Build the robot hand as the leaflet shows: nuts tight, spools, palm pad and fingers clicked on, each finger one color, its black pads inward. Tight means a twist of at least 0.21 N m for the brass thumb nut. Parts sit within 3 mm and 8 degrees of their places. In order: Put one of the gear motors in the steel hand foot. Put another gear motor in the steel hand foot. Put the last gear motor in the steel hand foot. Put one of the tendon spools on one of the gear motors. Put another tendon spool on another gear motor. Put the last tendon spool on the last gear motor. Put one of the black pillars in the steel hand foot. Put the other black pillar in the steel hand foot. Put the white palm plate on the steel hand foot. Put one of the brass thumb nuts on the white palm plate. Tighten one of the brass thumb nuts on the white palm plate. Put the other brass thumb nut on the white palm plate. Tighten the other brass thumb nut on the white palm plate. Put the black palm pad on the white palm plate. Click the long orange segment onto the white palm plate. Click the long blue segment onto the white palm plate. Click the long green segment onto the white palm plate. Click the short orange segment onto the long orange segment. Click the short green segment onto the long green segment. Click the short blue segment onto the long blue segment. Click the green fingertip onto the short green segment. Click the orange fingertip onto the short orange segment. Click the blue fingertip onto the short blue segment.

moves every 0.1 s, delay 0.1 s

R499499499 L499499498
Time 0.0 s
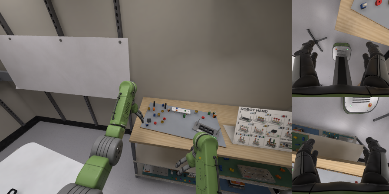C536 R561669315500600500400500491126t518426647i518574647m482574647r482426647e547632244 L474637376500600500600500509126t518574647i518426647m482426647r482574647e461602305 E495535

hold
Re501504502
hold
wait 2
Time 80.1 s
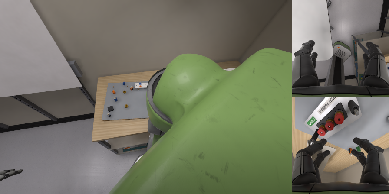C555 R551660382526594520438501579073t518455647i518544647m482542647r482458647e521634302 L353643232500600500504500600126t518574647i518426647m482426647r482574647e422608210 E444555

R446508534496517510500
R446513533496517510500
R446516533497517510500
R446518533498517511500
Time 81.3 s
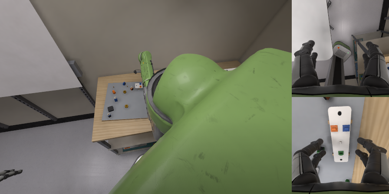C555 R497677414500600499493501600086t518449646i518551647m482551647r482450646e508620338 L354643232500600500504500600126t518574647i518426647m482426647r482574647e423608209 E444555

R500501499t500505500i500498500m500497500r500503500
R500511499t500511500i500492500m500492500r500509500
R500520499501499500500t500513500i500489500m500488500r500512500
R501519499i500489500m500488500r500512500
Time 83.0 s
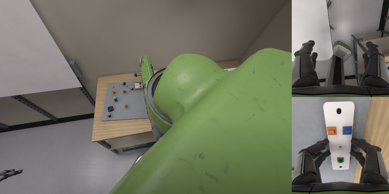C555 R497683414500600500492500600052t518465646i518533646m482533646r482465646e508621337 L354643232500600500504500600126t518574647i518426647m482426647r482574647e423608209 E444555

R519480489500503500500
R537481480500506500500
R552481473500508500500
R560482468499510500500
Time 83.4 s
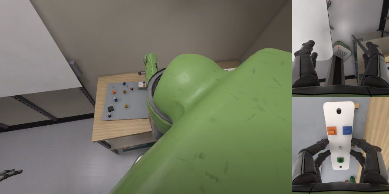C555 R512675407500600501501499600052t518465646i518533646m482533646r482465646e515627330 L354643231500600500504500600126t518574647i518426647m482426647r482574647e423608209 E444555

R563481467499510500500
R564482467499511500500
R564482467499511500500
R562482468499510499500
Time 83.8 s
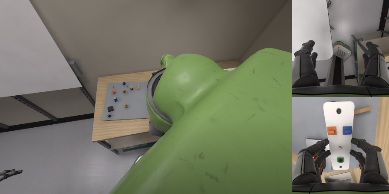C555 R538668393499600502516499599052t518465646i518533646m482533646r482465646e524630321 L353643232500600500504500600126t518574647i518426647m482426647r482574647e422608210 E444555

R557482470499509499500
R544482477499507499500
R529483485499505500500
R514489492
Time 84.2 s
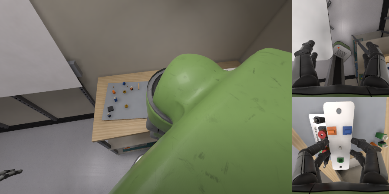C555 R557660384499600501526499596052t518465646i518533646m482533646r482465646e531626317 L353643232500600500504500600126t518574647i518426647m482426647r482574647e422608210 E444555

hold
hold
hold
R497500485
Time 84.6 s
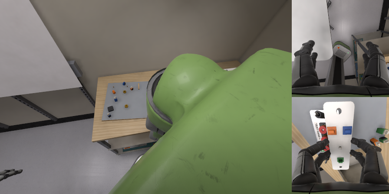C555 R558660383499600501527499596052t518465646i518533646m482533646r482465646e531625316 L353643232500600500504500600126t518574647i518426647m482426647r482574647e422608210 E444555

R494501472
R493501469
R494500474
R495501481
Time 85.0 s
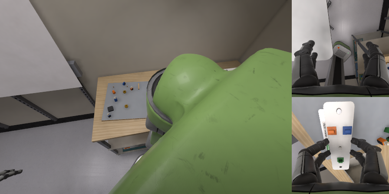C555 R555660373500600501527499596052t518465646i518533646m482533646r482465646e527626306 L353643232500600500504500600126t518574647i518426647m482426647r482574647e422608210 E444555

R497502488e495499490
R500503495e497499495
R501505498e499500498
R501506499e499501499
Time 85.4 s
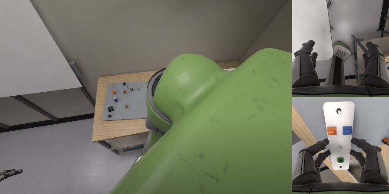C555 R554662369500600501527499596052t518465646i518533646m482533646r482465646e526627303 L353643232500600500504500600126t518574647i518426647m482426647r482574647e422608210 E444555

R500505499e499501499
R500504498e499501499
R500503498e499500499
R500502499e499500499
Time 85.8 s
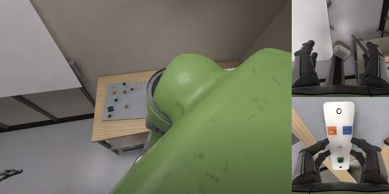C555 R554665369499600501527500596052t518465646i518533646m482533646r482465646e526627302 L353644232500600500504500600126t518574647i518426647m482426647r482574647e422608210 E444555

Re499500500
hold
hold
R501504499
R501509499e499504498
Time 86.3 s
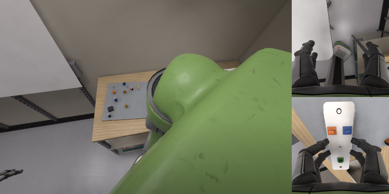C555 R554665370499600501527499596052t518465646i518533646m482533646r482465646e526628302 L353644232500600500504500600126t518574647i518426647m482426647r482574647e422609210 E444555

R501510499e498503498
R500508498e498501498
Re499501498
R501501499
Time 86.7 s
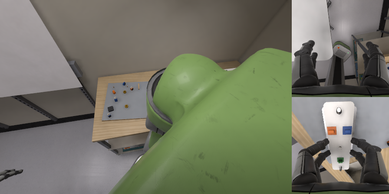C555 R554669370500600501527499596052t518465646i518533646m482533646r482465646e526629301 L353644232500600500504500600126t518574647i518426647m482426647r482574647e422609210 E444555

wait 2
R501500499t500513497i500480496m500481496r500520496
R501499499t500504499i500493499m500493499r500507499
R501498499t500499500i500501500m500501500r500499500
R500495499t500499500i500501500m500501500r500499500
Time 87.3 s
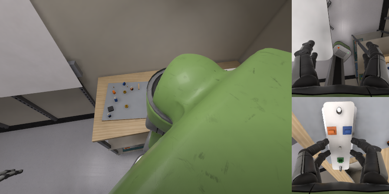C555 R554669369499600501527499596054t518464646i518534646m482534646r482464646e526629301 L353644232500600500504500600126t518574647i518426647m482426647r482574647e422609210 E444555

R500485499t500499500i500501500m500501500r500499500
R500477499t500498500i500502500m500502500r500498500
R501482499t500497500i500503500m500503500r500497500
Ri500504500m500504500e499493499
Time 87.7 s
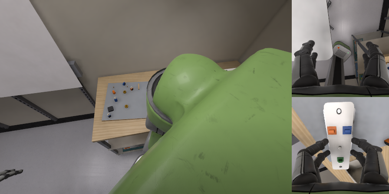C555 R554663370500600501527499596058t518462646i518536647m482536646r482462646e526625302 L353644232500600500504500600126t518574647i518426647m482426647r482574647e422609210 E444555

hold
hold
R491501502500494500500t501503500i500497500m500497500r500503500
R479502505500486500500t501505500i500495500m500495500r500505500
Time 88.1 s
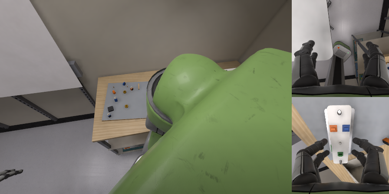C555 R554662370499600501526499597063t518460646i518539647m482539646r482460646e525624302 L353644232500600500504500600126t518574647i518426647m482426647r482574647e422609210 E444555

R462502508500475500500t500501500i500498500m500498500r500502500
R447503511500465500500t500506499i500491499m500492499r500509499
R437503510500459500500t500502500i500499500m500499500r500502500
R433503508500456500500t500506500i500492499m500492499r500508499
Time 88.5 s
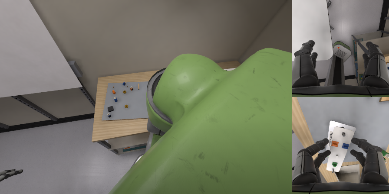C555 R535664374500600500484500599051t519466646i518533646m482533646r482467646e520624302 L353644232500600500504500600126t518574647i518426647m482426647r482574647e422609210 E444555

R432506505500455501500t500499501i500502501m500502501r500498501
R432510501500455501500
R431513497500456501500
R430513493500456501500i500502500
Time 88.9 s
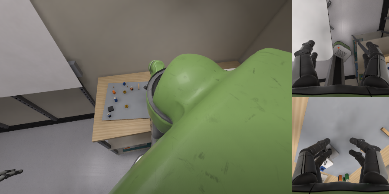C555 R506667375501600500427501568051t519466647i518533647m482534647r482466647e513625302 L354644232500600500504500600126t518574647i518426647m482426647r482574647e422609210 E444555

R430513489501456501500
R431512486501456502500
R433513481500457502500
R438513479500460501500
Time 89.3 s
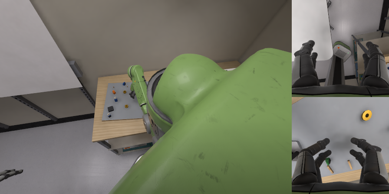C555 R476673371501600500400501510053t519466647i518535647m482534647r482466647e506626301 L354644232500600500504500600126t518574647i518426647m482426647r482574647e423609210 E444555

R453513482500470501500
R471511488500481501500
R487507494500490502500
hold
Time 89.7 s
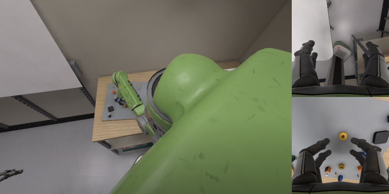C555 R459679364501600500404501471053t519466647i518535647m482534647r482466647e502627301 L354644232500600500504500600126t518574647i518426647m482426647r482574647e423609210 E444555

hold
hold
hold
hold
